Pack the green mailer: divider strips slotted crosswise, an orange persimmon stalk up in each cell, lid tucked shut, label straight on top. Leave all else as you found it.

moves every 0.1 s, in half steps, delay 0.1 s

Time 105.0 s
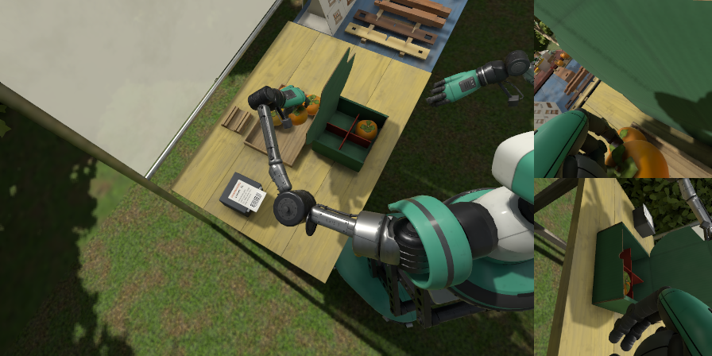C570 R620715394473589537412493452009t515535624i524559626m506559626r490540566l479539559e715694340 L503715390506599510417510446046t515495625i515414626m506455563r490458556l478458551e497685296

hold
R513480519493510504500 L510466508506500500500
R528460542484520510500 L521432515515500502500
R540446560477528514500 L528406522521500503500
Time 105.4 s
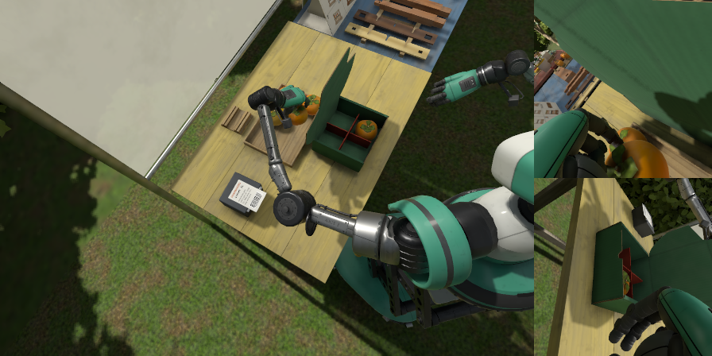C570 R620714395473589536411491455009t515535624i524559626m506559626r490540566l479539559e715694341 L504713391506599511417511446046t515495625i515414626m506455563r490457555l478458551e497685296

R544440565475532517500 L531400523521500503500
R547436568475534517500 L533394524523500502500e496476509
R545436571473534515500 L533394524523500502500e497474511
R545436569473534515500 L530394519523500502500
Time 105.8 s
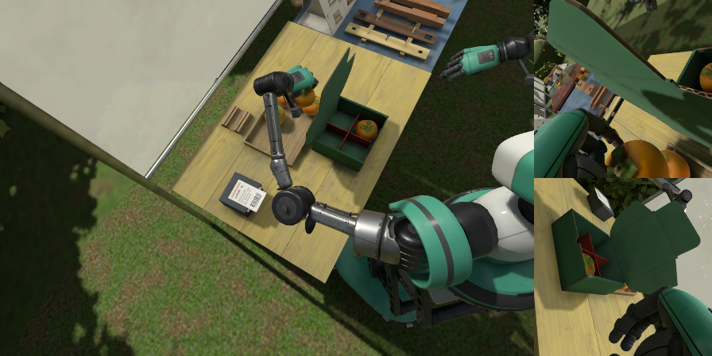C570 R629702408469591526406475478009t515535624i524559626m506559626r490540566l479539559e715691343 L510693396504596527416518448046t515495625i515414626m506455563r490457555l478458551e496681297

R545436569473534515500 L529394515525498502500
R547436568475534515500 L525390508527494499500
R543440563477532514500 L522390498524492498500
R536452551483526513500 L519390493526490497500
